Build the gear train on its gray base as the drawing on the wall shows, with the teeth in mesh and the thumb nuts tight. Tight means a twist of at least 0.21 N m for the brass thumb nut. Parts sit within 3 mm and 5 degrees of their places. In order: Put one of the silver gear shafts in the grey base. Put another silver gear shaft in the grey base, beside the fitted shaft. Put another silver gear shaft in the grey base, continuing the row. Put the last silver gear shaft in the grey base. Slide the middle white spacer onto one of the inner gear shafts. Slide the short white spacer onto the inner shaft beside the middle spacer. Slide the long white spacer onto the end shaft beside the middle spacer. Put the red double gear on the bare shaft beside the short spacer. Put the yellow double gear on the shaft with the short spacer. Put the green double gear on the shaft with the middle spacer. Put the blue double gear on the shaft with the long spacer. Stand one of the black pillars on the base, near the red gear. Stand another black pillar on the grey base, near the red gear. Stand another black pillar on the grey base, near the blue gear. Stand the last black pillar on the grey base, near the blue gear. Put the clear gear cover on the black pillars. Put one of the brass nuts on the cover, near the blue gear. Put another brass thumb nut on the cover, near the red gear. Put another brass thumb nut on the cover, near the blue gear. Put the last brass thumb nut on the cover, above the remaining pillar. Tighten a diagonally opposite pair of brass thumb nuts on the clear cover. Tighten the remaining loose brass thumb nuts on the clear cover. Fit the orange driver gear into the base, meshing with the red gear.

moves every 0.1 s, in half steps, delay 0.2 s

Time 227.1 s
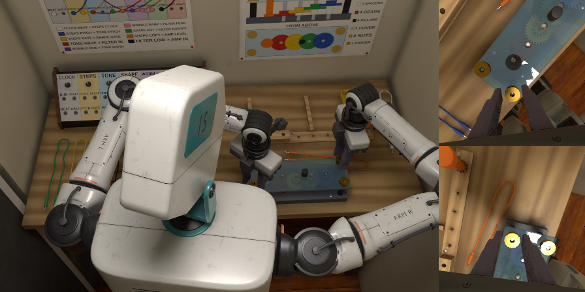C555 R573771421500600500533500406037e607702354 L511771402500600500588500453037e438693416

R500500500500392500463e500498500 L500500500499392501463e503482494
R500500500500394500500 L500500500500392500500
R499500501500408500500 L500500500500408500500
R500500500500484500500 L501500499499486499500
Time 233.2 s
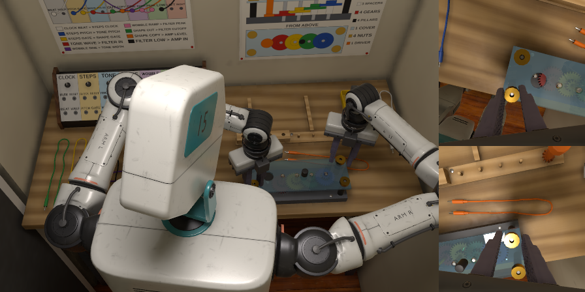C555 R573771421500600500597500477027e607703354 L511772402500600500587500549026e438690415

R500500500500608500500 L500500500500608500500
R500500500500608500500 L500500500500608500500e499514504
R500500500500608500500 L499500499500608500500
R500500500500608500500 L499500499500608500500
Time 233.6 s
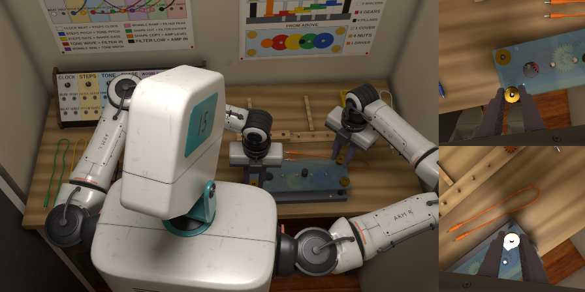C555 R573771421500600500555500416027e607702354 L511772402500600500597500475025e438694416

R500500500500608500500 L497500500500608500500e497512503
R500500500500608500500e499496501 L497500500500606500500
R501500501500608500500 L497500500500606500500
R501500501500608500500 L497500500500608500500
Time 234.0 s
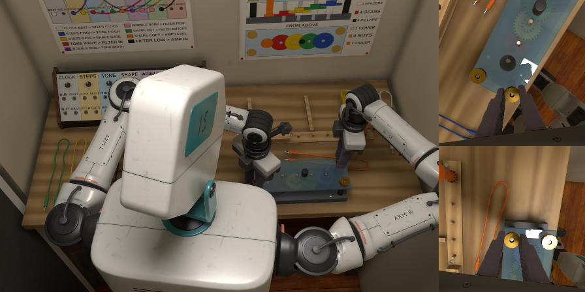C555 R573772421500600500475500403027e607702354 L511772402500600500547500412025e438697417

R501500501500608500500e499494501 L497500500500608500500e499508501
R500500500500608500500 L496500502500608500500
R500500500500608500500 L497500503500608500500
R501500501500606500500 L497500503500608500500
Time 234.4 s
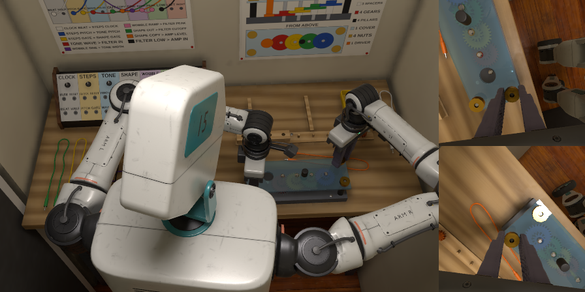C555 R573772421500600500412500453027e607701354 L511772402500600500466500406025e438699417

R501500501500606500500e499494501 L497500503500606500500e499506501
R501500501500608500500 L497500503500606500500
R500500500500608500500 L497500503500608500500
R501500501500608500500 L499500504500608500500e496506502
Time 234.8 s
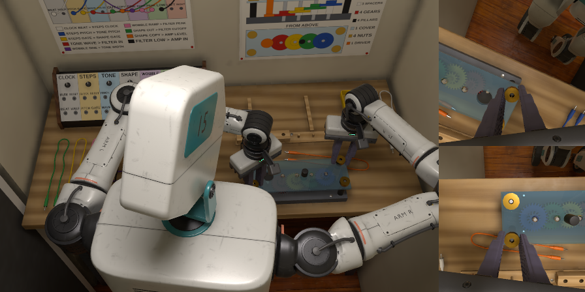C555 R573772421500600500406500533027e607701354 L511772402500600500408500462025e438702418

R501500501500608500500 L499500504500606500500
R501500501500608500500e499494501 L499500504500606500500
R500500500500608500510 L500500503500608500511
R500500500500608500500 L500500503500608500500e500502500
